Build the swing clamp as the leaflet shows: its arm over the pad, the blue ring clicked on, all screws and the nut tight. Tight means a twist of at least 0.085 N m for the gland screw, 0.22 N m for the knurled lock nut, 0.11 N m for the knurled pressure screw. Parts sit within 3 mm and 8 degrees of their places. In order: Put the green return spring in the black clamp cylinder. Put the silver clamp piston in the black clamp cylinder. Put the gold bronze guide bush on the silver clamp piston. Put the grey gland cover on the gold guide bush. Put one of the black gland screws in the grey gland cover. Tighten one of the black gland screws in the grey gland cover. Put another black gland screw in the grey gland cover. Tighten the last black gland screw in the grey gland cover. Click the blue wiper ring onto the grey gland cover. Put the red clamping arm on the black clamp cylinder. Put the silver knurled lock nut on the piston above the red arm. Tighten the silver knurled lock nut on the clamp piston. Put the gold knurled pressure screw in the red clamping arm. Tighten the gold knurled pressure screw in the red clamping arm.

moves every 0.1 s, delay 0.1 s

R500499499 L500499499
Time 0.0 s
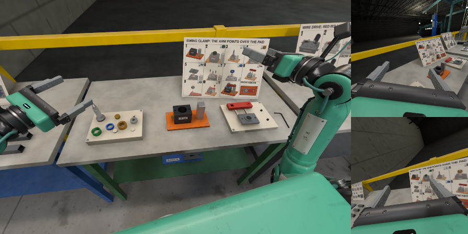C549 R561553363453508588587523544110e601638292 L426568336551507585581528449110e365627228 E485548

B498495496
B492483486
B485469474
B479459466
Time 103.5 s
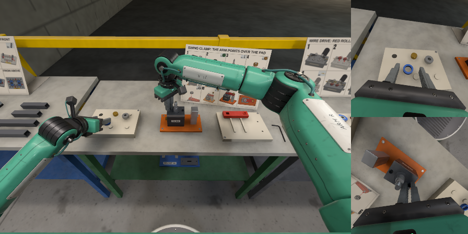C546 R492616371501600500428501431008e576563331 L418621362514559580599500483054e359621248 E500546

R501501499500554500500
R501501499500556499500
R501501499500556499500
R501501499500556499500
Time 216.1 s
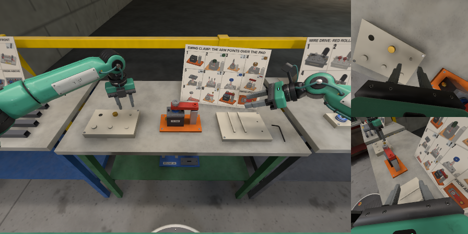C546 R572603367427559535543500590052e655571264 L440617377500600500587500549044e374568311 E500546

L478509501500447500500
L478509502500447500500
L478509502500447500500
L478509501500447501500
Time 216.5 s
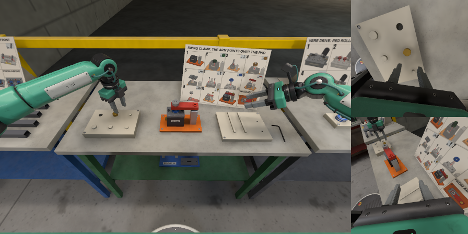C546 R572603367427559534543500590052e655571264 L431622378500600500528500596044e370571307 E500546

L479508501500449501500
R500499499 L484506501501460500500
L489505500501473500500
L494502499500486500500
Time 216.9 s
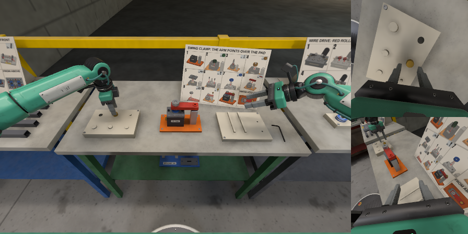C546 R573603367427559534543500590052e655571264 L425624379500600501473500596044e368572304 E500546

hold
hold
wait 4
L500499500
hold
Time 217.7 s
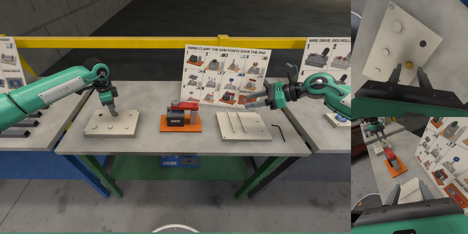C546 R573603367427559534543500590052e655571264 L424625378500600500466500594044e367573304 E500546

hold
hold
L501506499
L501512499
L501515498
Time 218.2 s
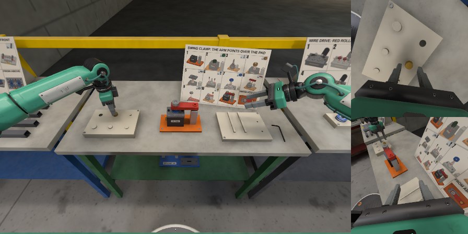C546 R573603367427559535543500590052e655571264 L424626379500600500466500594044e368573304 E500546

L500513498
L500507499
L500502499
hold
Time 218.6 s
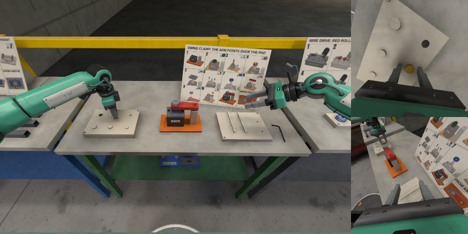C546 R573603367427559534543500590052e655571264 L424631379500600500466500594044e368575304 E500546

hold
hold
L499499499500500500460
L499499499500500500460
L499499499500500500462
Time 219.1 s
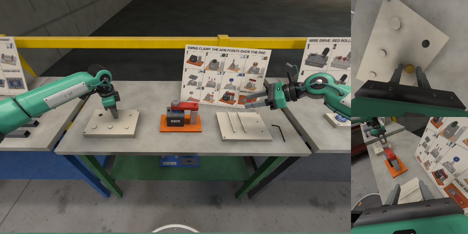C546 R573603367427559534543500590052e655571264 L424631379500600500466500594027e368575304 E500546

hold
L500499499
Le502496503
hold
hold
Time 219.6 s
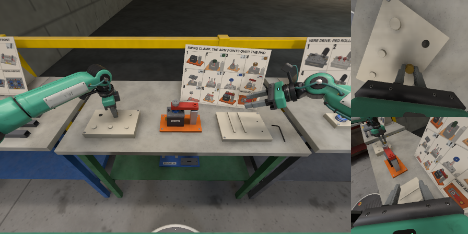C546 R573603367427559534543500590052e655571264 L424631379500600500466500594023e368574304 E500546

hold
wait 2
L500492499
L500485499
L502477499
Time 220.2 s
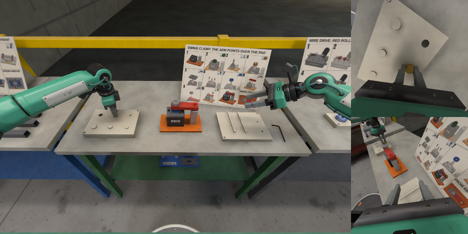C546 R573603367427559534543500590052e655571264 L424629379500600500466500594023e368574304 E500546

L506472499
L520469498500501500500
L533468496500502500500
L541466495500504500500
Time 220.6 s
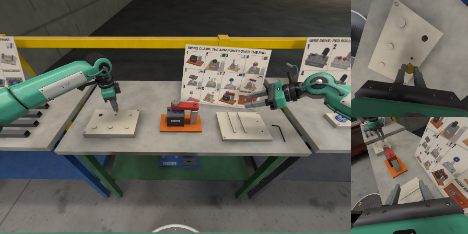C546 R573603367427559534543500590052e655571264 L432616378500600500467500594023e371569308 E500546

L542466495500506500500
L543466496501506500500
L544468495501506500500
L546471495500506500500
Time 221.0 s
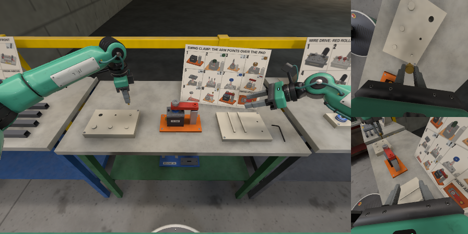C546 R573603367427559534543500590052e655571264 L450603376500600501475499597023e381564316 E500546

L549474494500506499500
L550480494500506499500
L552484494500507500500
L552488494500507500500
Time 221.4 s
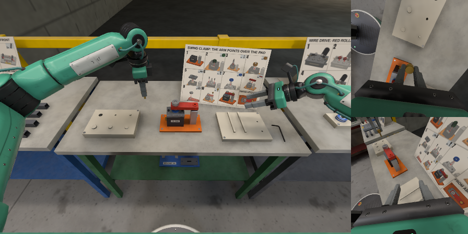C546 R572603367427559534543500590052e655571264 L469595374500600501483499599023e391560322 E500546

L554490494501506499500e540484515
L554491494501506499500e541479513
L553492494501506500500e543483511
L553496494500506500500
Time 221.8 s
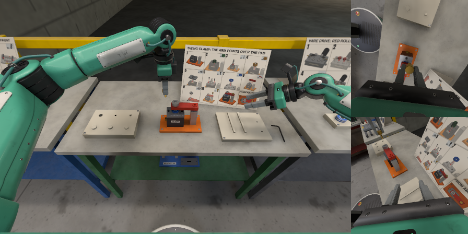C546 R572603366427559535543500590052e655571264 L492592372500600501492499600023e408555328 E500546

L552501494500506499500
L549508494500506499500
L543514494501506499500
L530514496501504499500
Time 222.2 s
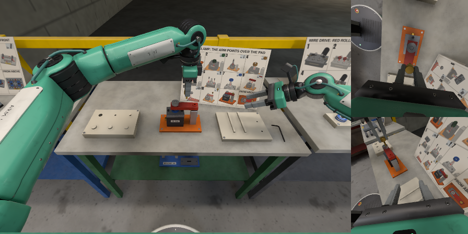C546 R572603366427559534543500590052e655571264 L513593370500600500501500600023e427552332 E500546

L517510497501503499500
L507505498
hold
L499499499
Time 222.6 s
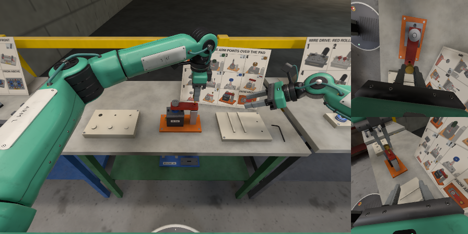C546 R572603366427559534543500590052e655571264 L520597369501600501505499600023e434555332 E500546

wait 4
L498499499
hold
hold
hold
L499502498
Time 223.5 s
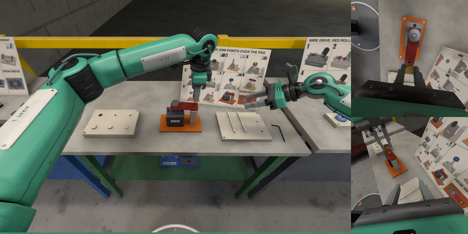C546 R572603366427559534543500590052e655571264 L520597369501600501505499600023e434555332 E500546

L498505498
L498507499
L499507499499500500500
L499509499
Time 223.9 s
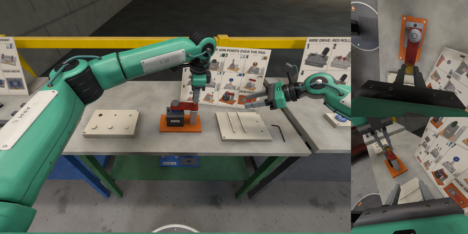C546 R572603366427559534543500590052e655571264 L520600369501600501505499600023e434556332 E500546

L499513499
L499511499
L499507499
L499503499
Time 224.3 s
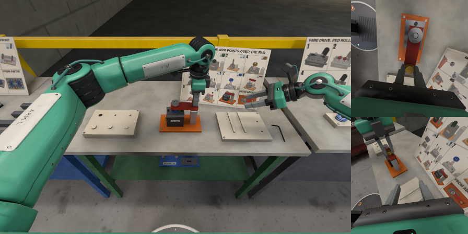C546 R572603366427559534543500590052e655571264 L520605369501600500505500600023e434559332 E500546

L499501499501500500500
hold
L498501499
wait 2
L498501499500522500500
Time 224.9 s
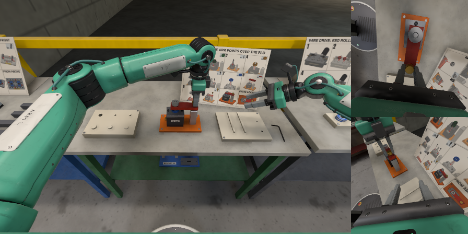C546 R572603367427559534543500590052e655571264 L520605369500600501505499600023e434559333 E500546

L498501499500544500500
L498501499501555500500
L498501499501556500500
L498501500501555500500
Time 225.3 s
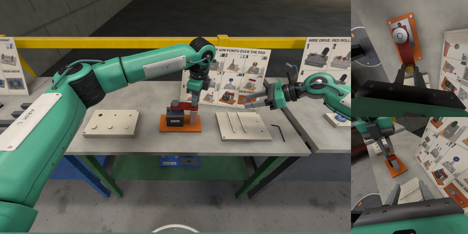C546 R572603367427559535543500590052e655571264 L520605369500600500553500585023e434558333 E500546

L499501500501556499500
L499501500501556499500
L499501500501556499500
L499501500501556499500
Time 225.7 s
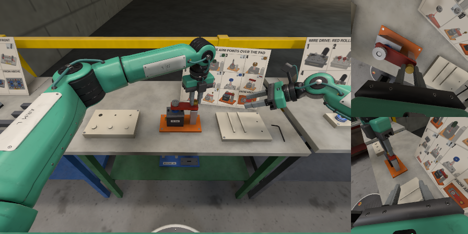C546 R572603367427559535543500590052e655571264 L520605369500600500599500511023e435558333 E500546

L499501500501555499500
L499501499501556499500
L500501499501556499500
L500501499501556499500
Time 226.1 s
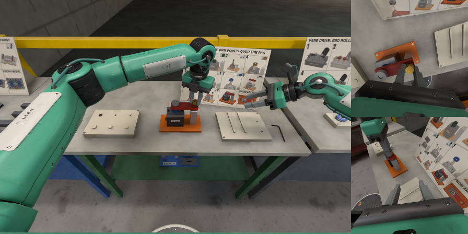C546 R572603367427559534543500590052e655571264 L520605369500600501577500436023e434557333 E500546

L500501499500556499500
L499500499500556499500
L499500499500556500500
L499500499501557500500
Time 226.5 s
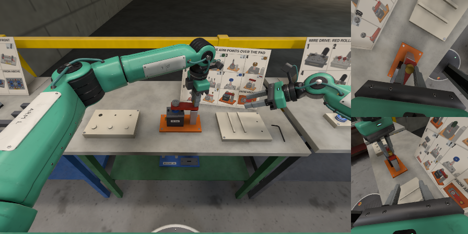C546 R572603367427559534543500590052e655571264 L520605369500600500508500400023e434557332 E500546

L499500499501557499500
L499500499501556499500
L500500499501555500500
L500500499501556500500
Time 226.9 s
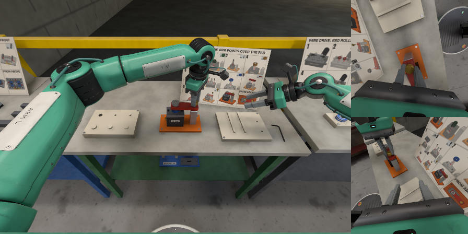C546 R572603367427559534543500590052e655571264 L520605369500600500441501419023e434557332 E500546

L499500499501556499500
L499500499501557499500
L499500499501557499500
L499501499501556499500
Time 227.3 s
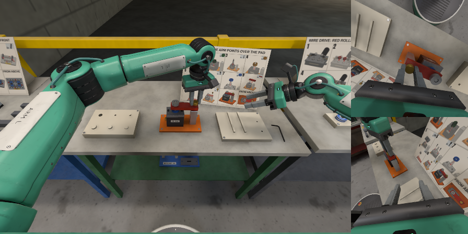C546 R572603367427559534543500590052e655571264 L520605369500600500400500497023e434557332 E500546

L499501499501556499500
L499501499501556500500
L499501499500553500500
L498500499500534500500
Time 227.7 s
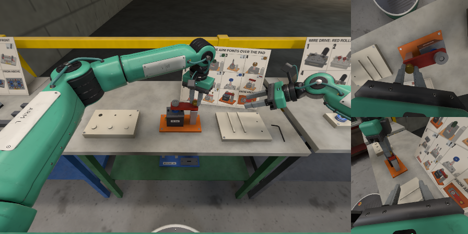C546 R572603367427559535543500590052e655571264 L520605369500600501422500562023e434557333 E500546

hold
hold
hold
hold
L498501500500500500514
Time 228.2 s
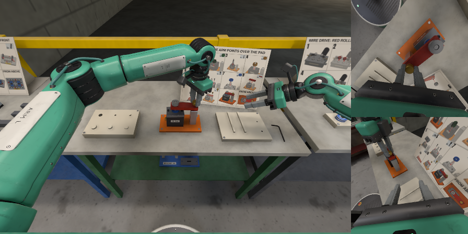C546 R572603367427559534543500590052e655571264 L520605369500600501443500582023e434557332 E500546

L498501500500500500507
hold
hold
L500498498501490500500
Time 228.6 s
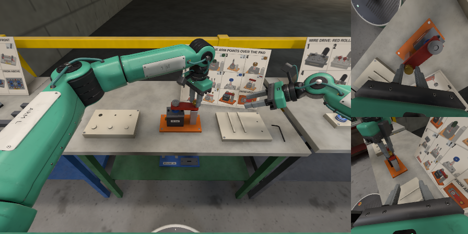C546 R572603366427559534543500590052e655571264 L520606370500600500443500582030e434557332 E500546

L499498498500471500500
L499499499500456499500
L499499499500451499500
L499499499500450500500
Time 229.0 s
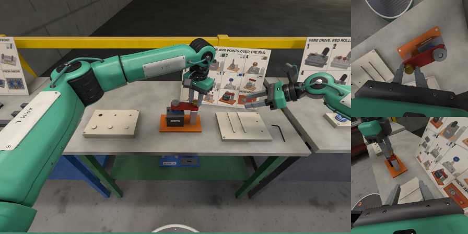C546 R572603366427559534543500590052e655571264 L520606369501600501413500549030e434557332 E500546

L499498499500451500500
L499499499500451500500
L499499498500451499500
L499499498500451499500
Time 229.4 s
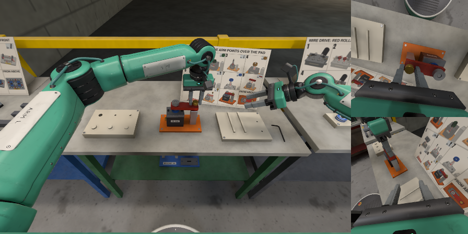C546 R572603366427559534543500590052e655571264 L520605369500600501402500480030e434557332 E500546

L499498499500450499500
L499498499500450500500
L499499499500451500500e503504500
Re499500503 L499499499500450500500
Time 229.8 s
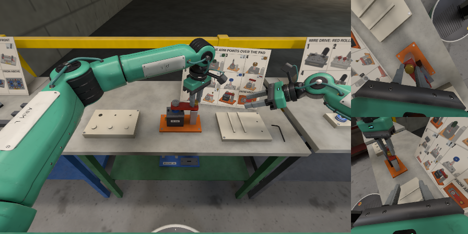C546 R572603366427559534543500590052e655571264 L520605369501600501432501426030e434556332 E500546

L499499499500450499500
L499498499500451499500
L498499498500451500500
L499499499500450500500
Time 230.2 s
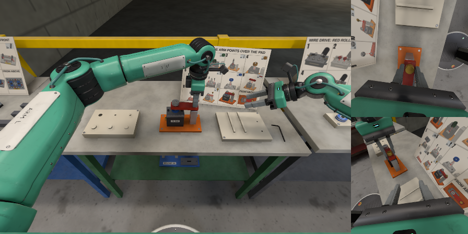C546 R572602367427559535543500590052e655570264 L520605369501600501507501400030e434557332 E500546

L499499499500451499500
L499499499500451499500
L499498499500451500500
L499498498500451500500
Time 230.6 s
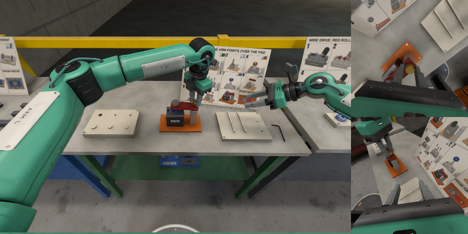C546 R572603366427559534543500590052e655570264 L520605369501600501565500424030e433557332 E500546

L499499498500451500500
L499499499500450499500
L499499499500451499500
L499499499500450500500e503504500
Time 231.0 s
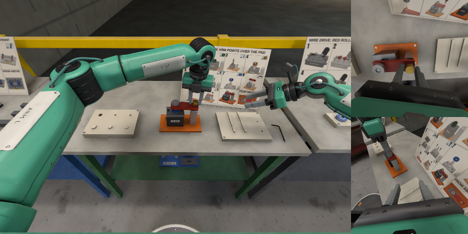C546 R572603366427559534543500590052e655570264 L520605369501600501600499494030e433557332 E500546

L499499499499451500500
L499499499499451500500
L499499499500451500500
L499499498500451500500
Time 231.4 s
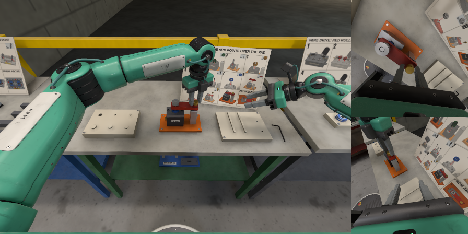C546 R572602366427559534543500590052e655570264 L520604369500600500580499561030e434557332 E500546

L499498498500450499500
L499498499500451499500
L499499499500451500500
L499499499500461500500
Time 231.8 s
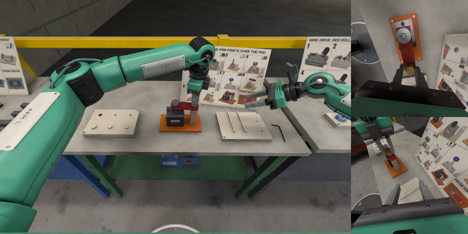C546 R572602366427559534543500590052e655570264 L520604369501600501519499598030e434557332 E500546

L499499499500481500500
hold
hold
L499499499500500500470
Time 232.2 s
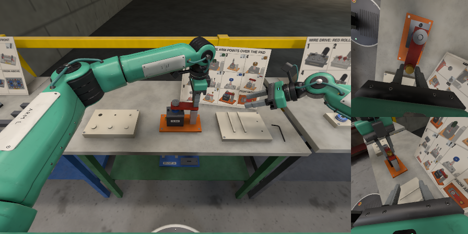C546 R572602366427559534543500590052e655570264 L520604369501600501493499600030e434557332 E500546

hold
hold
hold
L499499498500504500500
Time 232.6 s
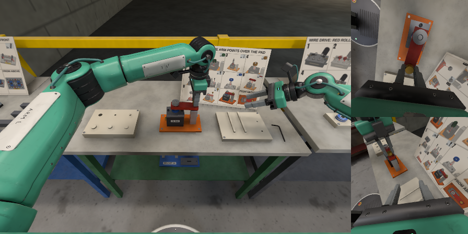C546 R572602366427559534543500590052e655570264 L520604369501600501493499600022e434557332 E500546

L499499498500523500500
L499499499500544500500
L499499499500554500500
L499499499501556500500
